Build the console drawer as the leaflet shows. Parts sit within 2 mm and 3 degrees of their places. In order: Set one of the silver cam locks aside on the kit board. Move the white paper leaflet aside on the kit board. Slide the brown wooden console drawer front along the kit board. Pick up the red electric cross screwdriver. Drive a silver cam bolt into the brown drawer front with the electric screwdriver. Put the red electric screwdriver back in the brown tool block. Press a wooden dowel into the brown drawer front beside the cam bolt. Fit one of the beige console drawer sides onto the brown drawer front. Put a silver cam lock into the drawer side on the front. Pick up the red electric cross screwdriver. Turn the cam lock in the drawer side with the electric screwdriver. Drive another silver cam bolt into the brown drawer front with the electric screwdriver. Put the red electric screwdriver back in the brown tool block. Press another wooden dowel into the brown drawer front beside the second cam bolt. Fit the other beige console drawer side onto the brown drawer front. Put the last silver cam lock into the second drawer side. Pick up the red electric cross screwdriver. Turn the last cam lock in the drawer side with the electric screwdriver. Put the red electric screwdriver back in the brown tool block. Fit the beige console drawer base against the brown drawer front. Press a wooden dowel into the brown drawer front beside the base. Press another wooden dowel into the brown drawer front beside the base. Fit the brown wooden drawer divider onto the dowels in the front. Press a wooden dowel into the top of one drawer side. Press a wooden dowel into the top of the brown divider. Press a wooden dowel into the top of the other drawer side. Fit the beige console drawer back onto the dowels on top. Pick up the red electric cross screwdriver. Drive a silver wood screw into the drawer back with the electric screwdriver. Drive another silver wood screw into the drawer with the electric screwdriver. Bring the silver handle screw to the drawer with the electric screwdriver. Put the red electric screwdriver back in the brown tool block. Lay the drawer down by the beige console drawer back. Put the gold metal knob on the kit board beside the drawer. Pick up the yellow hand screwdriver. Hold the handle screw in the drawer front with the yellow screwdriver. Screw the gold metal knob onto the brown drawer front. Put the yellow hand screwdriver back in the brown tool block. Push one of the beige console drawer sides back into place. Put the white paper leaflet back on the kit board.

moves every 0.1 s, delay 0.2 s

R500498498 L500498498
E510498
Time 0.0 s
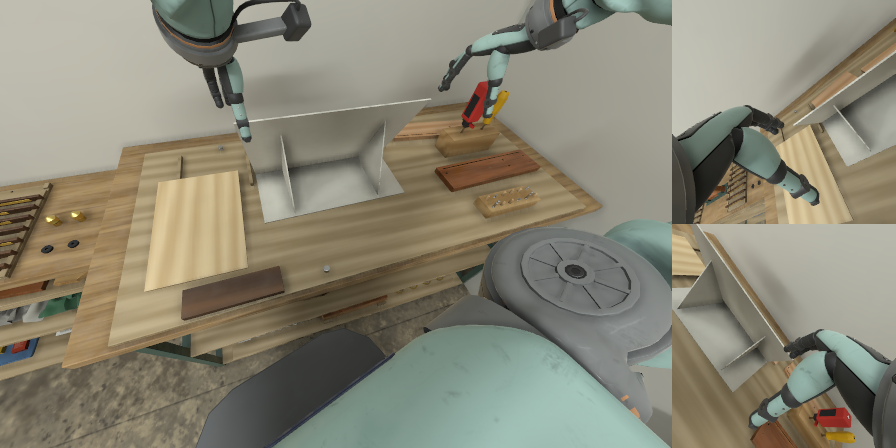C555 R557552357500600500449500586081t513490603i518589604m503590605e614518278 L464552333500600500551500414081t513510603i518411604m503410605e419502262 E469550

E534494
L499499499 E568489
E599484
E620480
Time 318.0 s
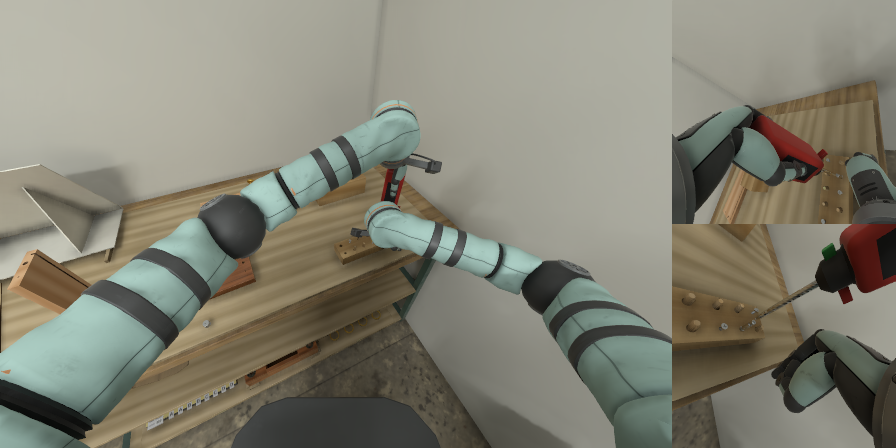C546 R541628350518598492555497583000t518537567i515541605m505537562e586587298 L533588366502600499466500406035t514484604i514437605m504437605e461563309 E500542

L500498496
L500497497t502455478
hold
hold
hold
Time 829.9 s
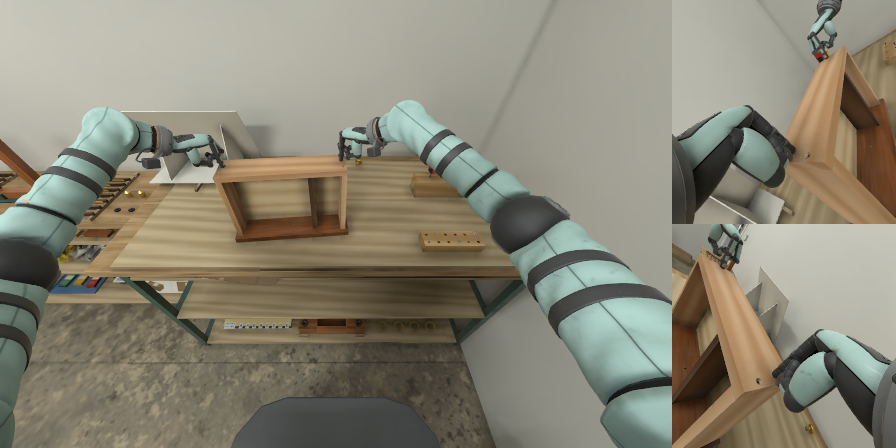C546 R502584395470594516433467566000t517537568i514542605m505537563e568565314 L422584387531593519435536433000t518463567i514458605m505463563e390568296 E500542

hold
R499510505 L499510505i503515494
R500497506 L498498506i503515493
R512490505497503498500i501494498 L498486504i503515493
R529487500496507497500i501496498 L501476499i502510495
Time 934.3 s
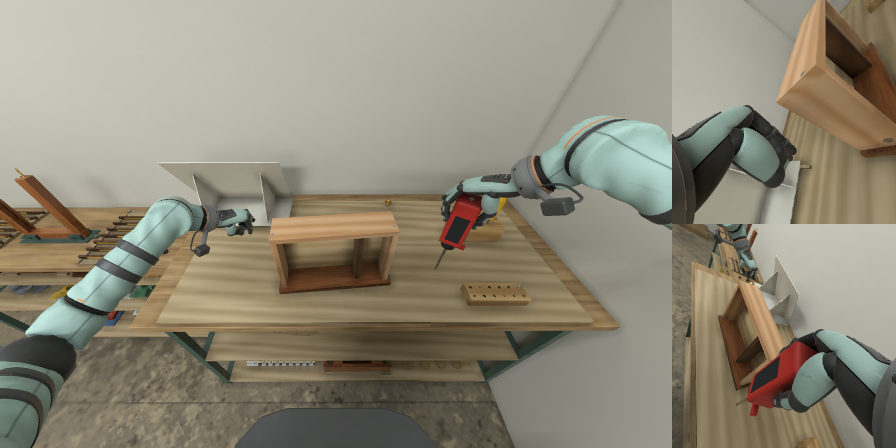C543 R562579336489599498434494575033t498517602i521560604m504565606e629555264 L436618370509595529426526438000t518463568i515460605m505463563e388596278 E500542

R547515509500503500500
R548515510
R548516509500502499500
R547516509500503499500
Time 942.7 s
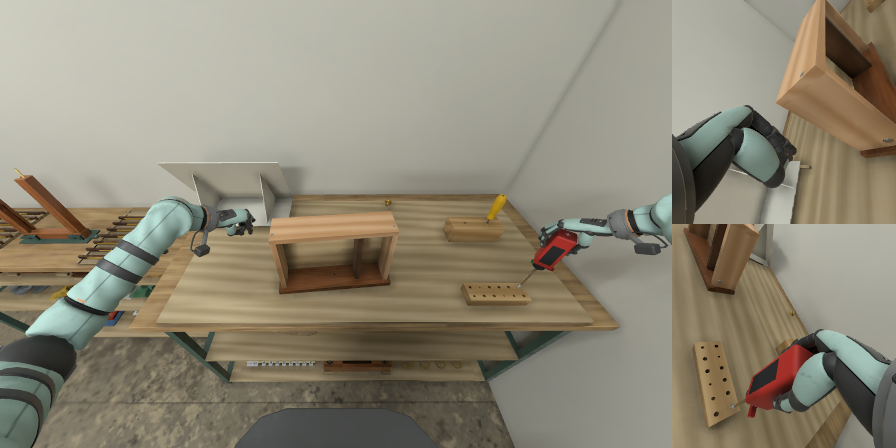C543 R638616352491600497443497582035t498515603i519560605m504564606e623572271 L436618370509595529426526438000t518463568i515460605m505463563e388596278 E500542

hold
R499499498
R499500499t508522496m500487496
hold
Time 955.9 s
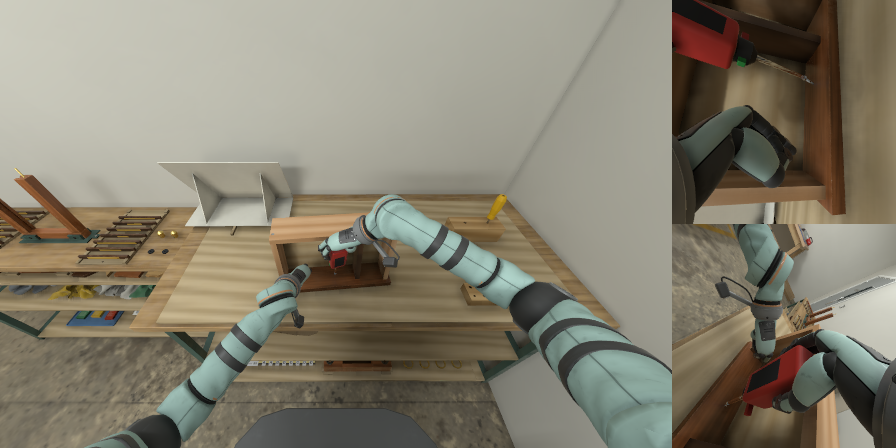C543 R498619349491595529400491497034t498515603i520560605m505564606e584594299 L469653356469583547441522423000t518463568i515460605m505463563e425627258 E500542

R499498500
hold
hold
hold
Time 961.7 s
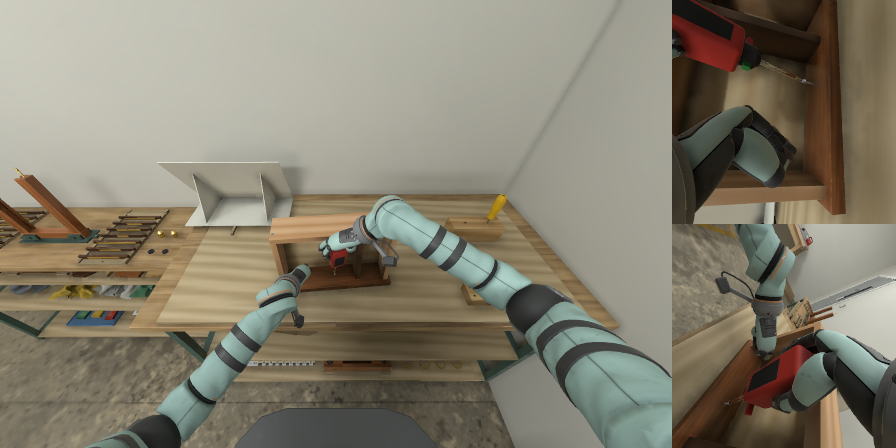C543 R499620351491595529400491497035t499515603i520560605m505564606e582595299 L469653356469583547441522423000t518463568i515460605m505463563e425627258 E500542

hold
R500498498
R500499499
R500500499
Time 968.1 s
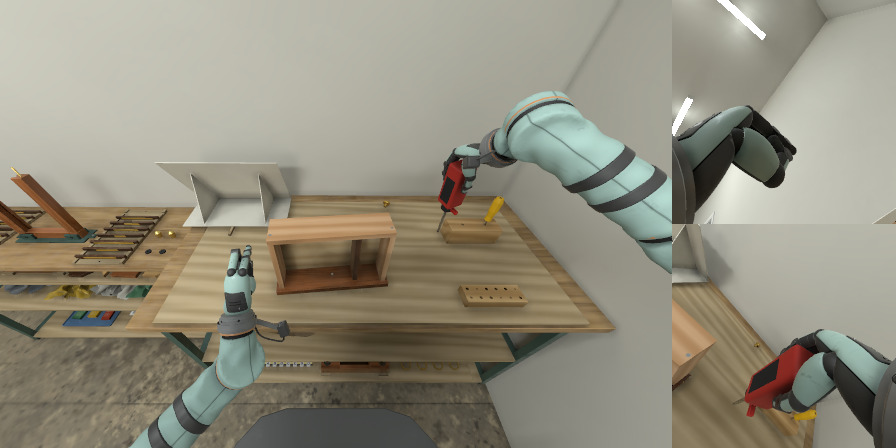C543 R564573365501599512490488599035t498515603i520560605m504564606e619561289 L455590329490491599500600509000t518463568i515460605m505463563e411626234 E500542

B517443499
B517444499
B515448499
B513455500
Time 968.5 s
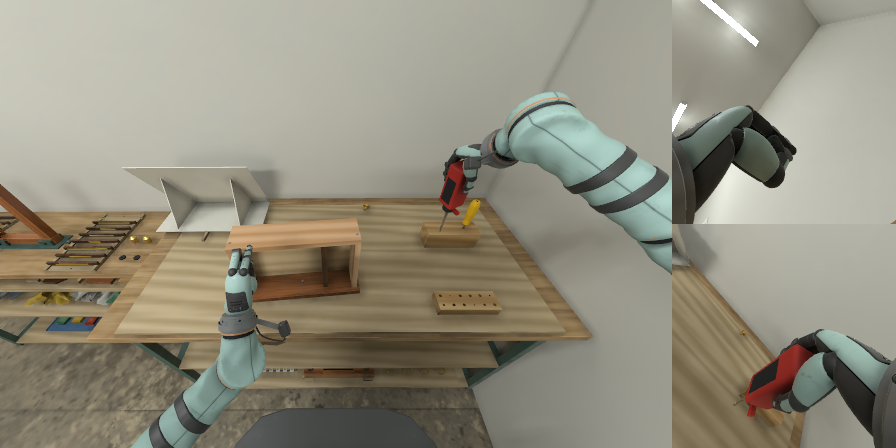C543 R563574364500599512491488599035t498515602i520560605m504564606e614561288 L454590329490492599499600508000t518463568i515460605m505463563e407626233 E500542

B510466500
B507478500
hold
hold
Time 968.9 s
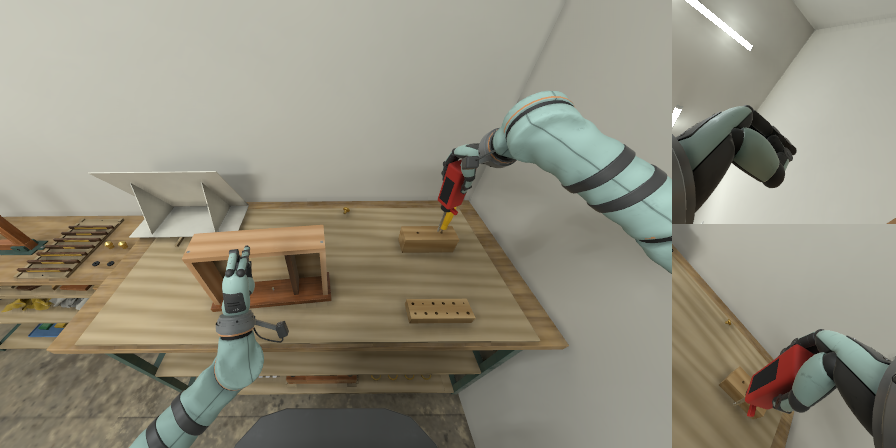C543 R562574364499599512490488599035t498515602i520560605m504564606e613561288 L452590328490492599499600508000t518463568i515460605m505463563e405625232 E500542

hold
R497496498
hold
hold
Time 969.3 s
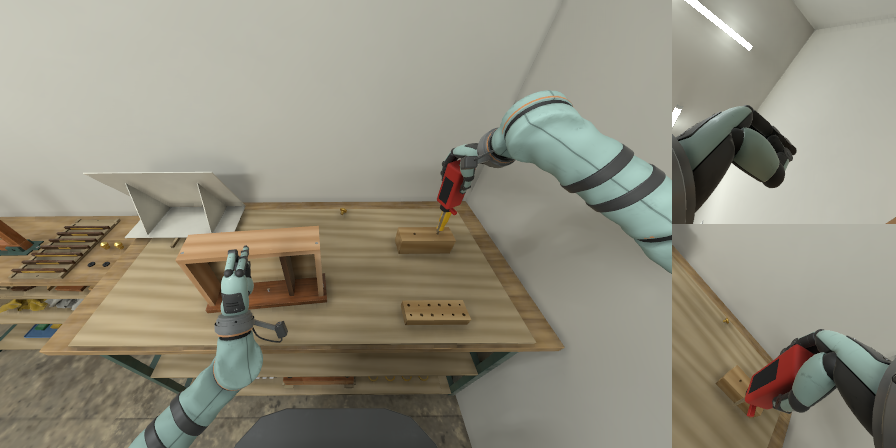C543 R562573364500599512490488599035t498515602i520560605m504564606e615561288 L453590328490492599500600508000t518463568i515460605m505463563e407625232 E500542

hold
hold
hold
hold
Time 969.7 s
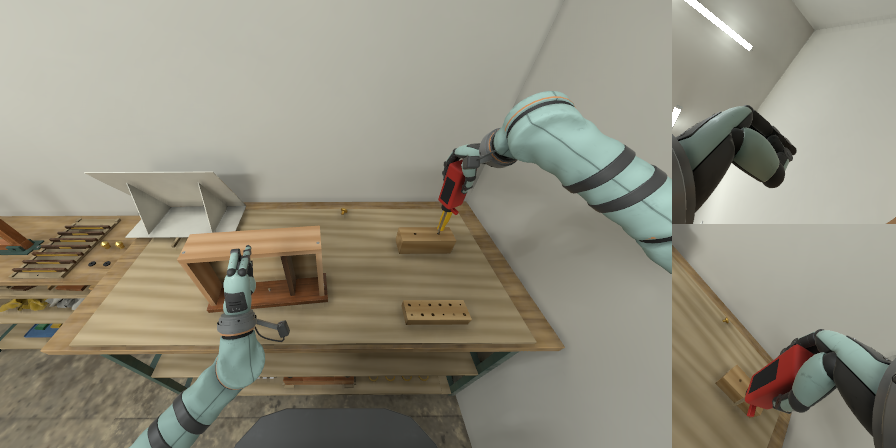C543 R563574364500599512490488599034t498515602i520560605m504564606e614561288 L454590328490492599499600508000t518463568i515460605m505463563e407625232 E500542

R498499498 L498501498
R500506499e503500499 L500507499e499508502
R500514500t507522496e504503499 L500515500e498517503
R500522500e504511500 L500522500e498523502
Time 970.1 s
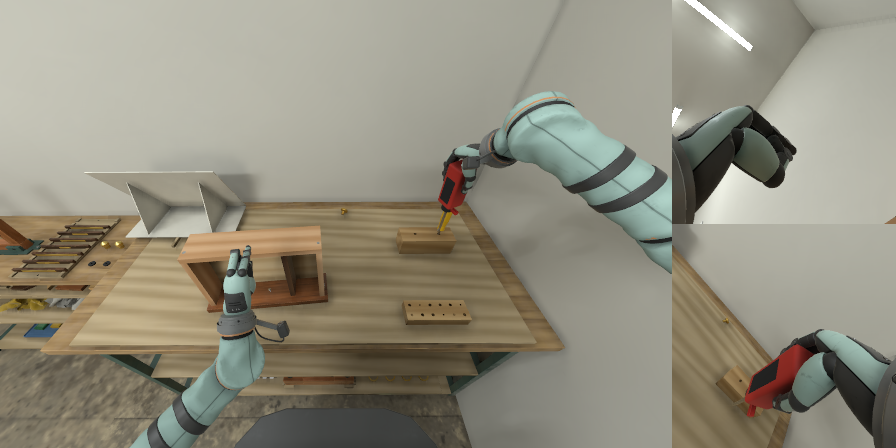C543 R563574364500599512490488599035t498515602i520560605m504564606e616561288 L454590328490492599499600508000t518463568i515460605m505463563e408625232 E500542

R500524499e504514499 L499525500e498522502
R499521499e503514500 L499523499e498521501
R498517498500500500500e502513501 L499520498500500500500e499521501
R499517497e502514501 L499519498e499521501
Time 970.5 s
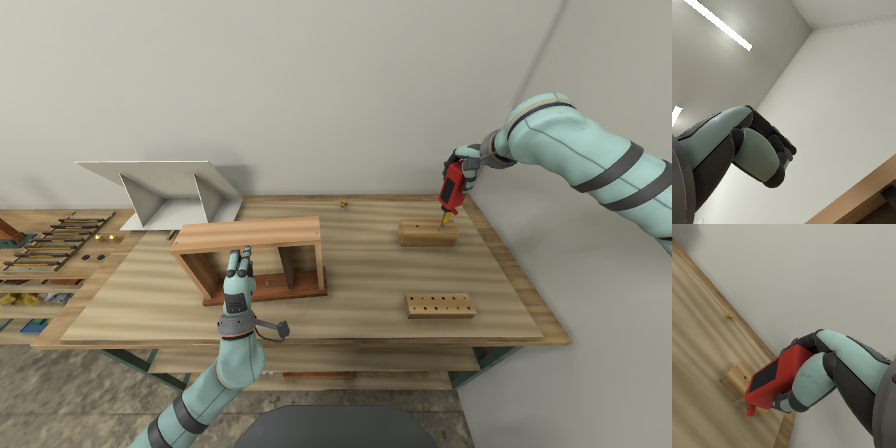C544 R563576362500599512491488599035t499515603i520560605m504564606e617556285 L454591327490492599499600508000t518463568i515460605m505463563e406625231 E500542

R499516498e502514501 L499518498e498520502
R499514499e502512502 L499515498e498520503
R500509498e502510501 L499510499e499521503
Re502504500 L499504499e499512503
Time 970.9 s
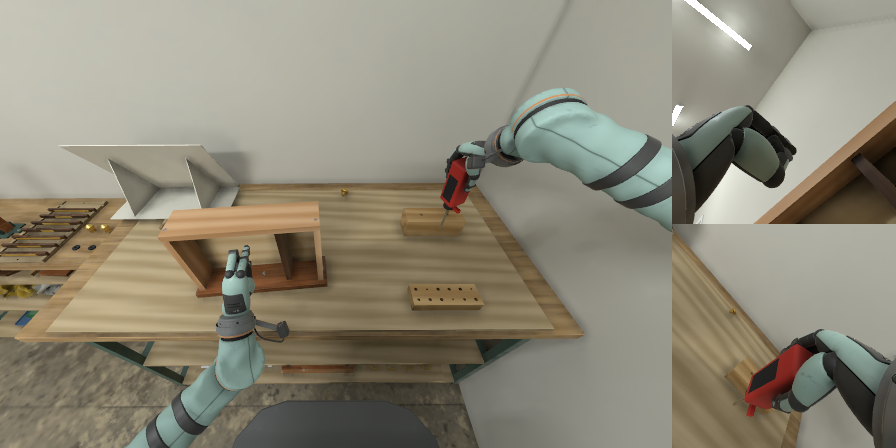C545 R563575359500599512491488599035t499515603i520560605m504564606e619553282 L454591323490492599499600508000t518463568i515460605m505463563e406624228 E500542

L499499498
hold
hold
R499499498
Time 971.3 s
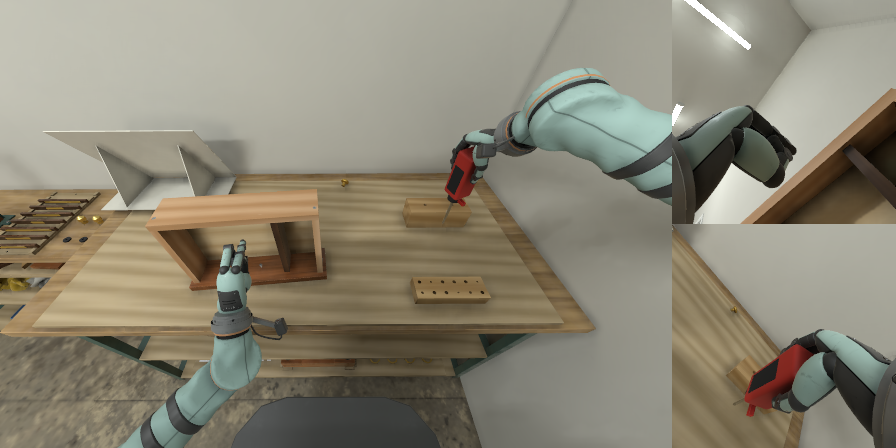C546 R563571356500599512491488599035t499515603i520560605m504564606e619549279 L454588321491492599499600508000t518463568i515460605m505463563e405623226 E500542

R499499501
R500500512500503500500
R502501526499508501500 L499499499
R504501539499511502500
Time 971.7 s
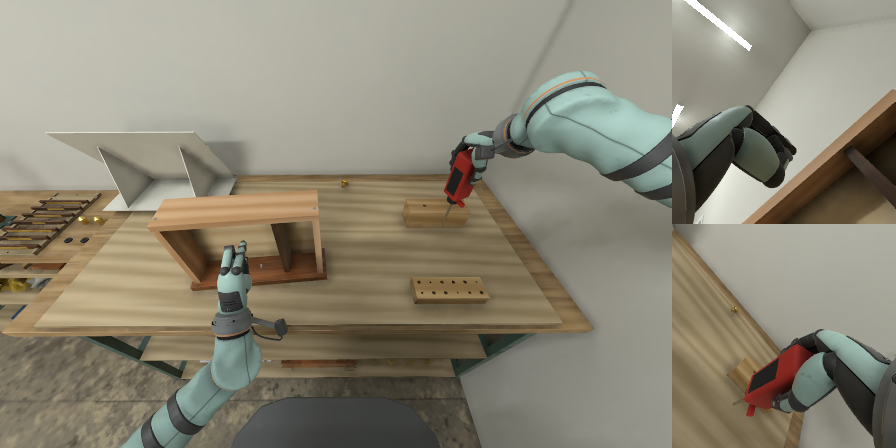C546 R563572357500599512491488599035t499515603i520560605m504564606e619549280 L454588321490492599499600508000t518463568i515460605m505463563e405623227 E500542

R504502547499513502500
R504503551499515501500
R504503552499515501500
R504504544499513501500
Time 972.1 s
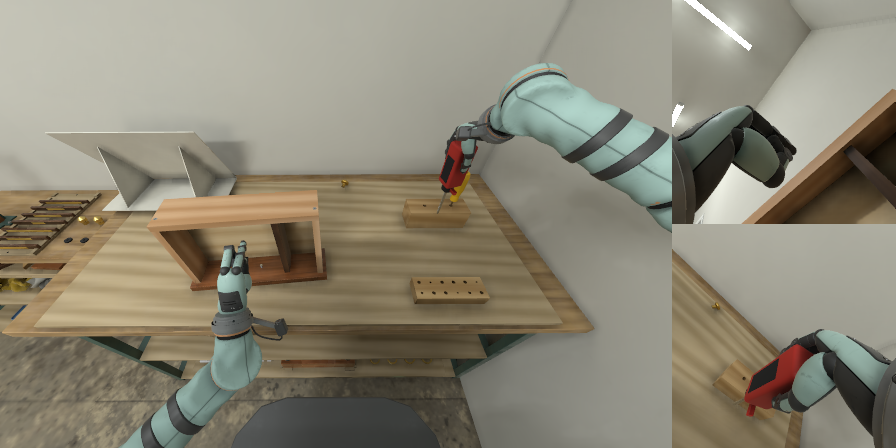C546 R565574376499600509509491599035t499515603i520560605m504564606e607552294 L454588321490492599499600508000t518463568i515460605m505463563e405623227 E500542

R503508534500511501500
R502513520501506501500
R501516507501502500500
R500510500
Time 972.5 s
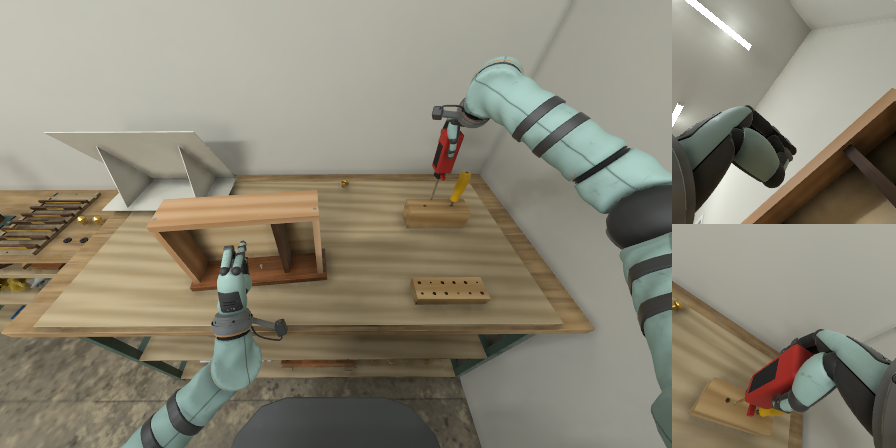C546 R567577392498600506525494597035t499515603i520560605m504564606e596553302 L454588321490492599499600508000t518463568i515460605m505463563e405623226 E500542

R500502498
hold
hold
hold
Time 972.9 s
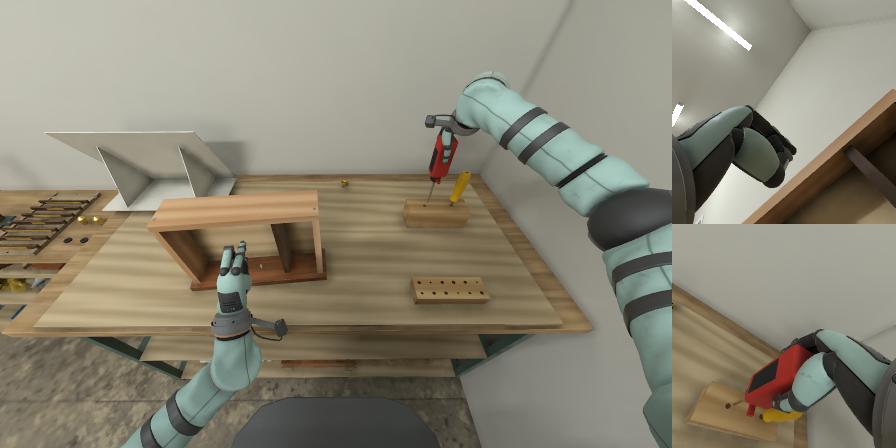C546 R567582395498600507527494596035t499515603i520560605m504564606e594555303 L454588321490492599499600508000t518463568i515460605m505463563e405623226 E500542

hold
hold
R500497498
hold
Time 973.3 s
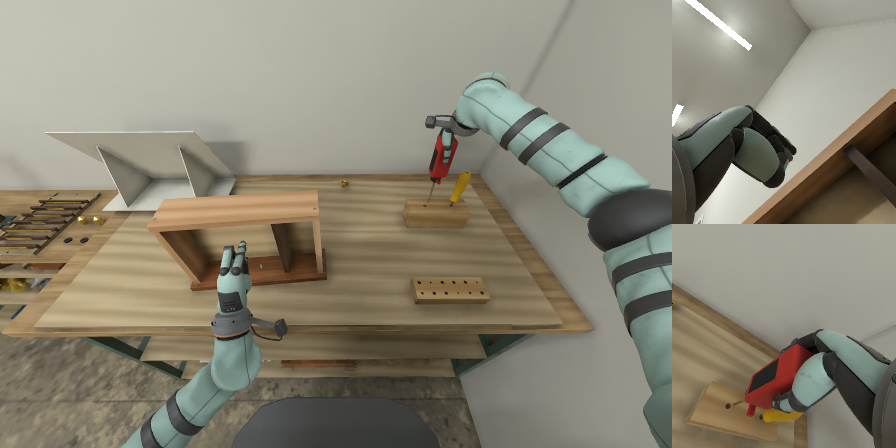C546 R567582395498600507527494596035t499515603i520560605m504564606e594555303 L454588321490492599499600508000t518463568i515460605m505463563e405623226 E500542

R500497499
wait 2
R500500498499500503500
R500504498499500505500
R500507498
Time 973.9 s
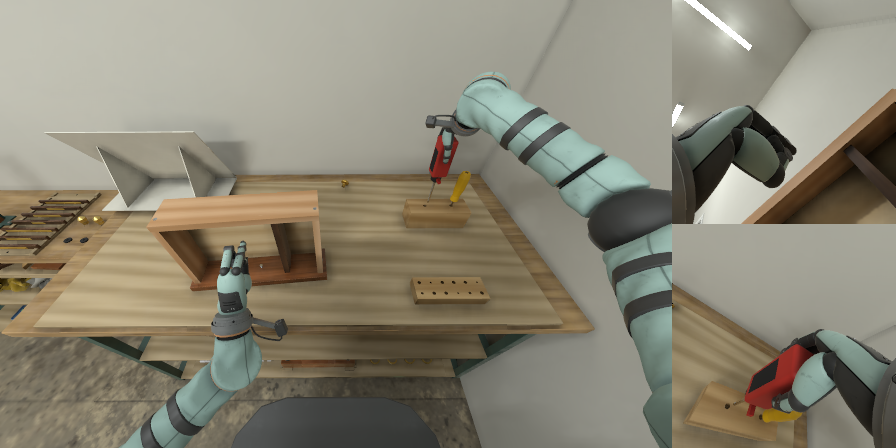C546 R567582395498600507527494596035t499515603i520560605m504564606e594555303 L454588321490492599499600508000t518463568i515460605m505463563e405623226 E500542

R499508498
R499504498
hold
hold
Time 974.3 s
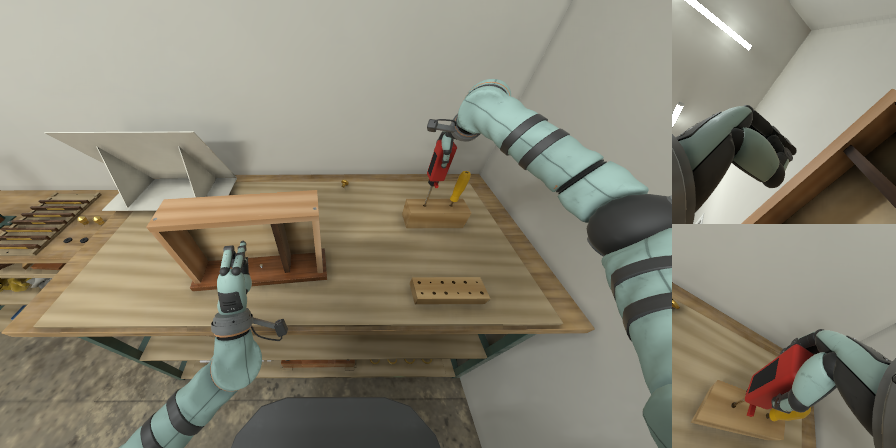C546 R567586395493600506527496596035t499515603i520560605m504564606e595557303 L454588321490492599499600508000t518463568i515460605m505463563e405623226 E500542

R500507498
R500516498
R500524499499500500500
R501533500t516523496i498490498m499488497
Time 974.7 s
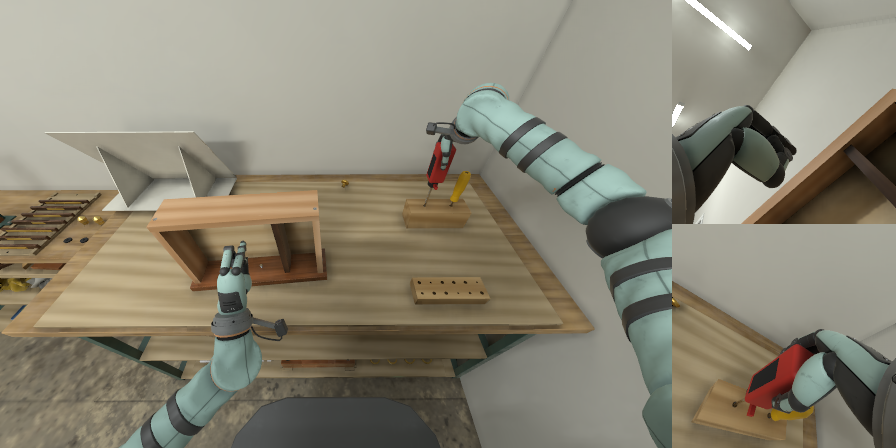C546 R567587395493600507527495596035t499515603i520560605m504564606e595558303 L454588321490492599499600508000t518463568i515460605m505463563e405623226 E500542

R502537502
R502517503t512524496m499488498
R500504498t505524495m500490498
Rt501525494i499487497
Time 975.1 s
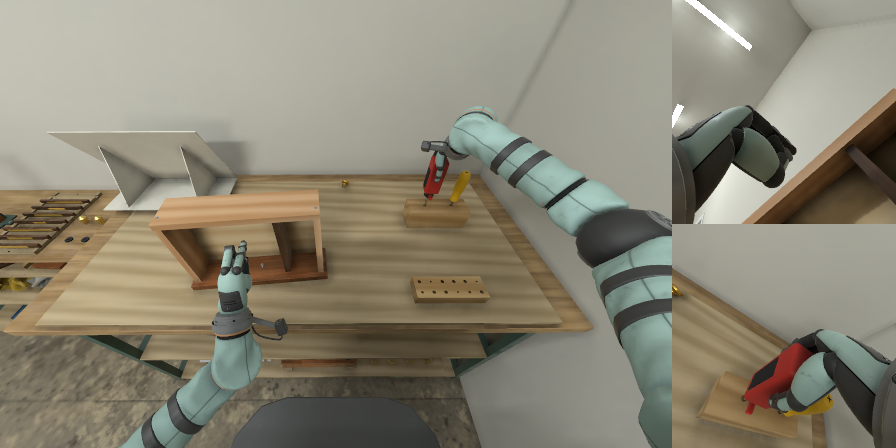C546 R567598395494600505527496596036t505514604i519561605m503563605e595563302 L454588321490492599499600508000t518463568i515460605m505463563e406623227 E500542

R498495496
Rt501524494m501490497
hold
Rt502524495i499488497m501489497
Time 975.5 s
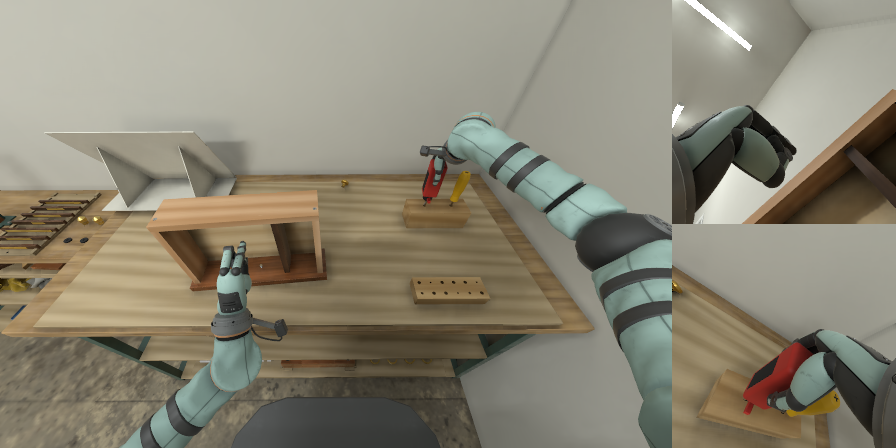C546 R567600395494600506527496596036t504514604i519561605m503564606e595564302 L454588321490492599499600508000t518463568i515460605m505463563e405623227 E500542

R500497500
R500497499
hold
Rt505522495
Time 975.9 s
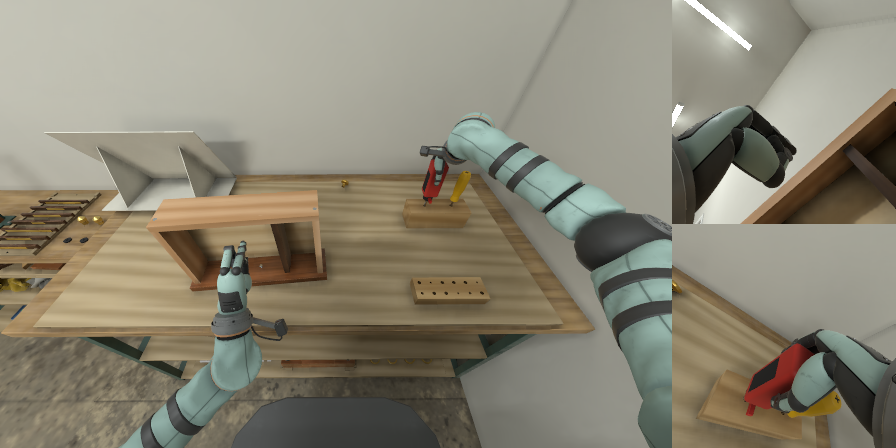C546 R567600395493600505527497596035t499515603i519560605m504564606e595564302 L454588321490492599499600508000t518463568i515460605m505463563e405623226 E500542

R499497499
hold
R499498499t503511499i500495499m500494499
Rt501500500i500501500m500499500
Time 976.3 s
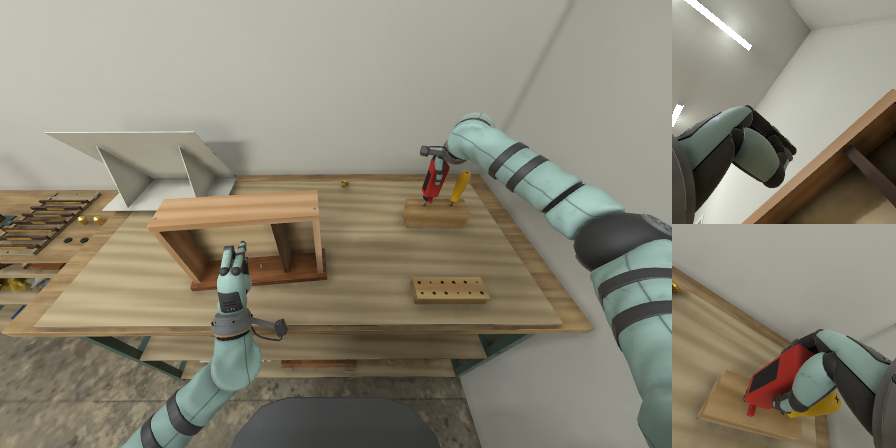C546 R567600395493600506527496596035t498515602i519560605m504564606e595564302 L454588321490492599499600508000t518463568i515460605m505463563e405623226 E500542

Rt501499500m500501500
Rt501499500i500502500m500502500
Rt500499500i500502500m500502500
Rt500498500i500503500m500503500
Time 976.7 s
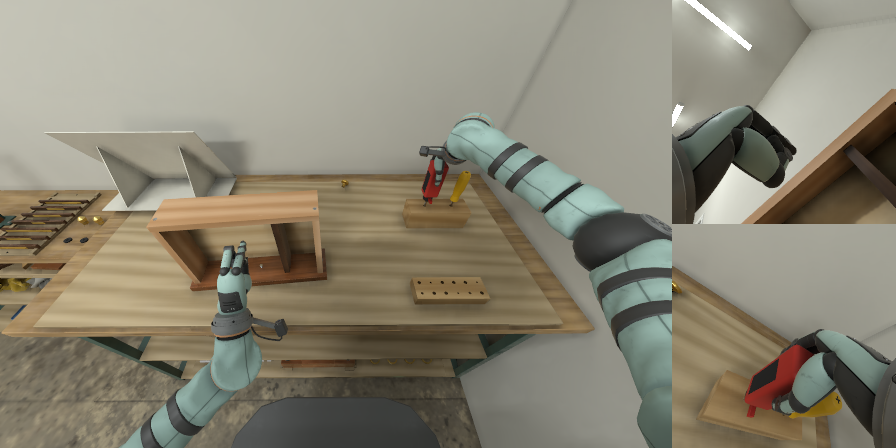C546 R567600395493600506527496596038t498513602i519561605m505565606e595564302 L454588321490492599499600508000t518463568i515460605m505463563e405623226 E500542

Rt506492501i499508500m500507499
Rt510488501i499514500m499512499
Rt511489501i499513500
Rt508494501
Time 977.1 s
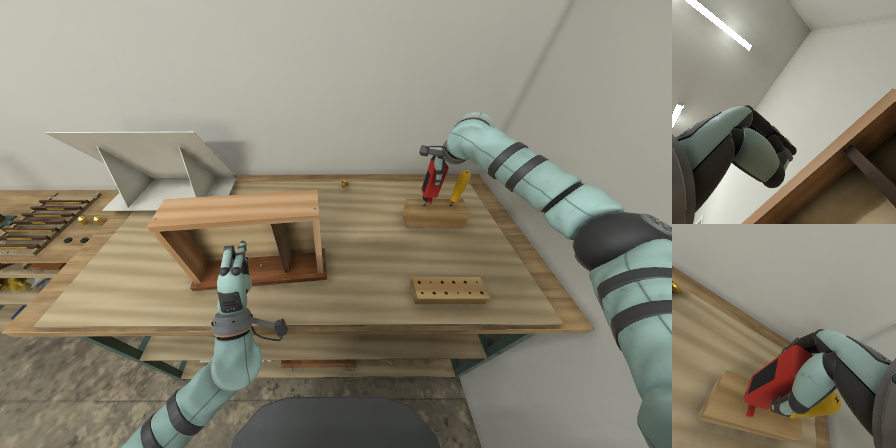C546 R567600395493600506527496596044t499510603i519565605m505569606e595564302 L454588321490492599499600508000t518463568i515460605m505463563e405623227 E500542

Rt505498501
Rt503500501
hold
hold
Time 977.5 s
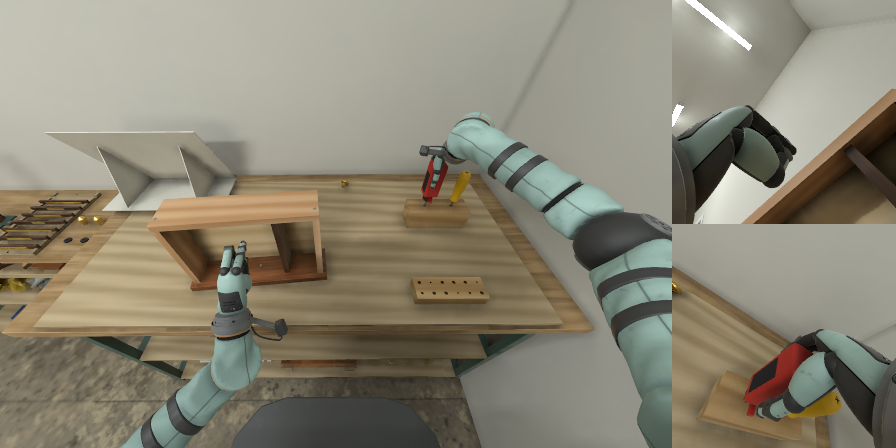C546 R567600395493600506527496596066t510500604i518578605m504579605e595564302 L454588321490492599499600508000t518463568i515460605m505463563e405623227 E500542

Rt501500500
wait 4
R500498498
hold
R500498498
hold
hold
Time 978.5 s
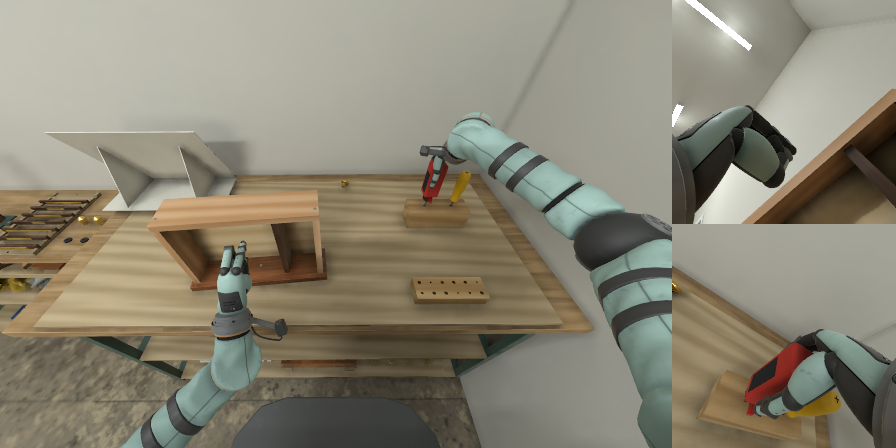C546 R567600395493600506527496596066t512500605i518578605m504579605e595564302 L454588321490492599499600508000t518463568i515460605m505463563e405623227 E500542

hold
Lt499500507i499493502m500500503
Lt498507525i499477504m499497518
Lt496528536i501465503m499479536
Lt496543529i503460498m499459537
Lt497540513i503471496m501451524
Lt499526500i502483496m499470508
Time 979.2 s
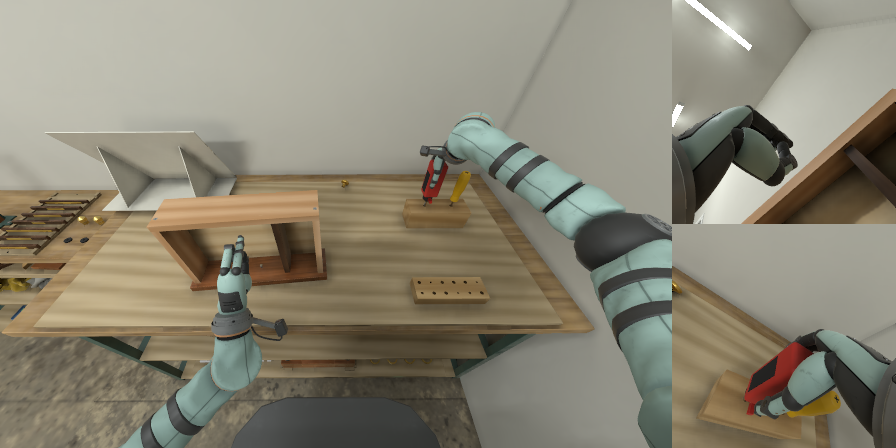C546 R567600395493600506527496596066t512500605i518578605m504579605e595564302 L454588321490492599499600508019t515476598i515434609m504455590e405623227 E500542

Lm499482501
hold
Li501498499
hold
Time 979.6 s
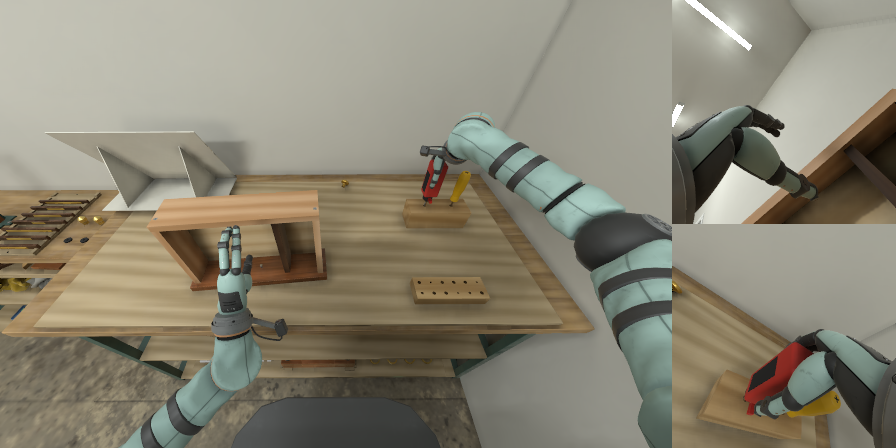C546 R567600395493600506527496596066t512500605i518578605m504579605e595564302 L454588321490492599499600508081t513509604i517413605m503414606e405623227 E500542

hold
hold
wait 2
R499485499 L500499505t500495501i500499500m500501499
R499470499 L500498511t500488501i500506500m500507499
